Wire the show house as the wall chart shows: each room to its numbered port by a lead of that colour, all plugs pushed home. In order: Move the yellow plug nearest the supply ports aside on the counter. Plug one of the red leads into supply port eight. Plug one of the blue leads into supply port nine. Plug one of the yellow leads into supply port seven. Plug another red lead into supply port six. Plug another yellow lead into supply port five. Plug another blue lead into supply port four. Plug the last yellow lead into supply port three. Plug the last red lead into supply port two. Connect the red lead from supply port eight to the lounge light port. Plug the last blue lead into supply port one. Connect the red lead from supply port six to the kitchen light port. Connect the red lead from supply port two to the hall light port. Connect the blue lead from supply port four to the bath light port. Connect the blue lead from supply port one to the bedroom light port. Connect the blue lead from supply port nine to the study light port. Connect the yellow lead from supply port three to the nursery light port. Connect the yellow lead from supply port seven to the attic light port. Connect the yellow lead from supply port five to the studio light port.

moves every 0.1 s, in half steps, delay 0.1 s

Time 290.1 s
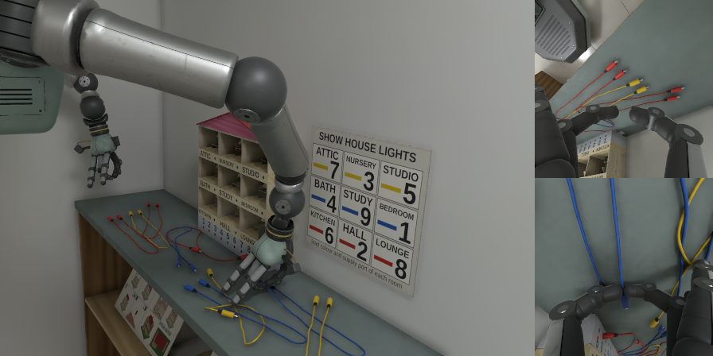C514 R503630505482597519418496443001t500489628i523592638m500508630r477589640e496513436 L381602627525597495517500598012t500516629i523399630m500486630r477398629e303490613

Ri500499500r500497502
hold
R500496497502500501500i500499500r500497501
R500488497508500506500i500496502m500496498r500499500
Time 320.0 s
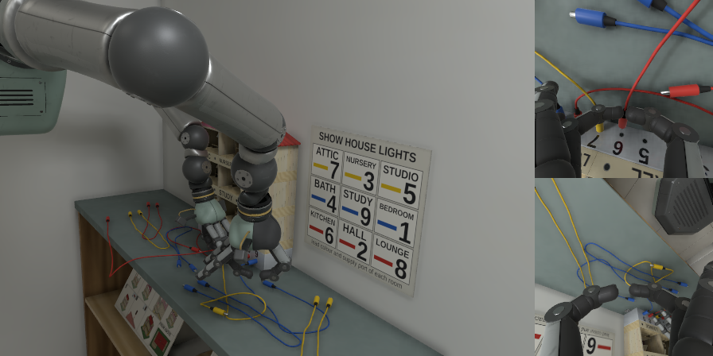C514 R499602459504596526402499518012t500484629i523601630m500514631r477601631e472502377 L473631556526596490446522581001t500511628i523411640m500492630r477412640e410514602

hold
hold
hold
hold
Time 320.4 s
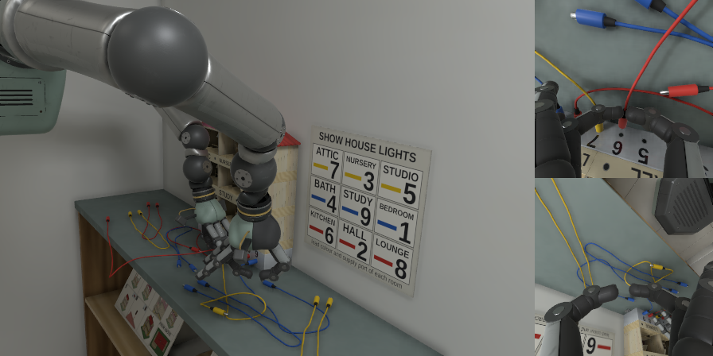C514 R499602459504596526402499518012t500484629i523601630m500514631r477601631e472502377 L473631556526596490446522581001t500511628i523411640m500492630r477412640e410514602

L497496500
L499494502
L500492503
L502492504e503490500
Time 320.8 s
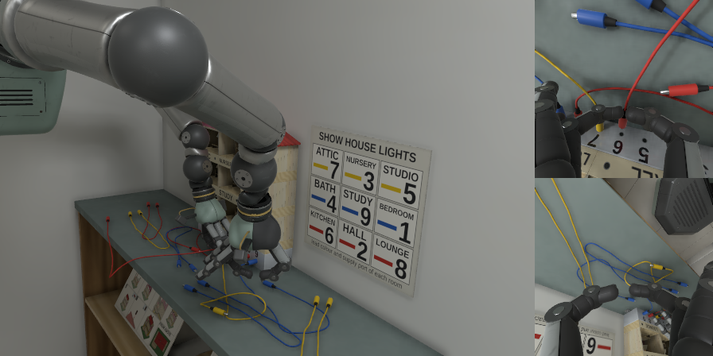C514 R499602459504596526402499518012t500484629i523601630m500514631r477601631e472502377 L473630556526596490446522581001t500511628i523411640m500492630r477412640e410514602

L505494506e504492498
L507498507e506498495
L505500506
L504500505
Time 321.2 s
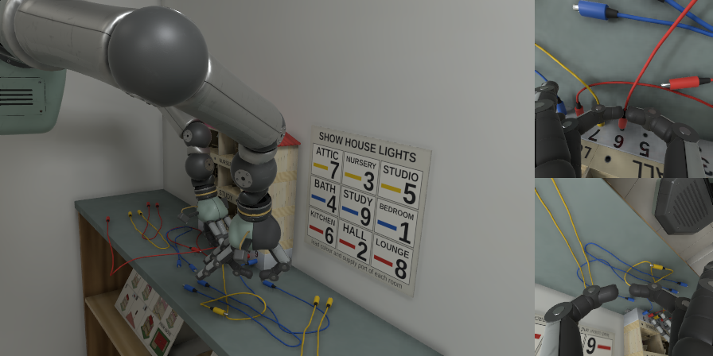C514 R499602459504596526402499518012t500484629i523601630m500514631r477601631e472502377 L475629557526596490446522581001t500511628i523411640m500492630r477412640e411512601

L502502504
L500502503
Lr500499500
Li500499499r500498499
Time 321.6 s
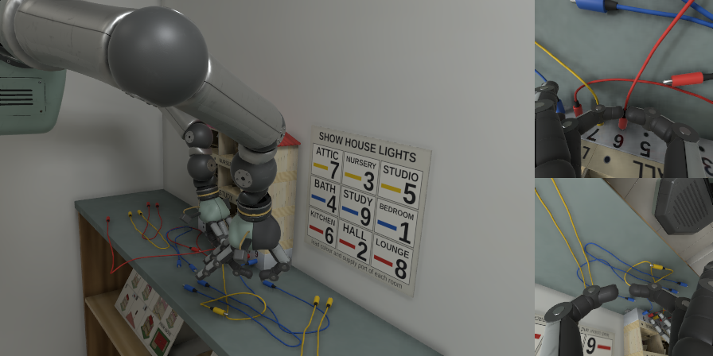C514 R499602459504596526402499518012t500484629i523601630m500514631r477601631e472502377 L476630558526596490446522581001t500511628i523411640m500492630r477412640e411513601

hold
Li500498499
hold
hold
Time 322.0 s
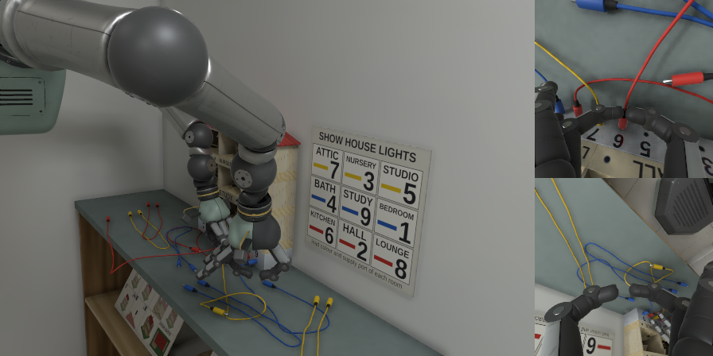C514 R499602459504596526402499518012t500484629i523601630m500514631r477601631e472502377 L476630558526596490446522581001t500511628i523410639m500492630r477410639e411513601

L499498502502502497500i500501500m500504498r500501500
L500500500503502492500t500497499i500502501m500505497r500504502
L503502500504502491500i500504503m500506497r500506503
L503502502506502492500i500507504r500506504
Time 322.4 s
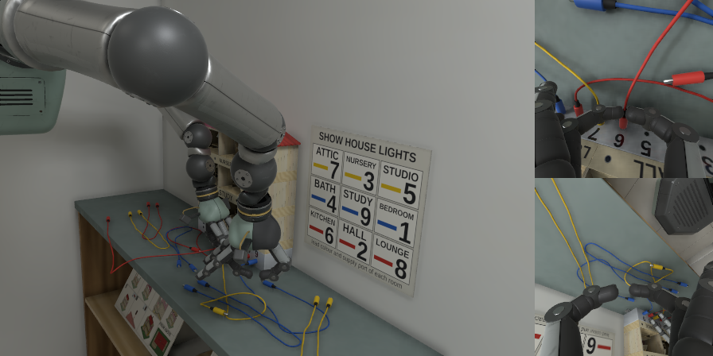C514 R499602459504596526402499518012t500484629i523601630m500514631r477601631e472502377 L476630558529595492447523582001t500511628i523411639m500492630r477413640e411513601

L509500504505500493500i500506503r500506503
L513498506503500495500t500496498i500503501r500506503
L516494512i500504502
L518494516i500505502r500503501
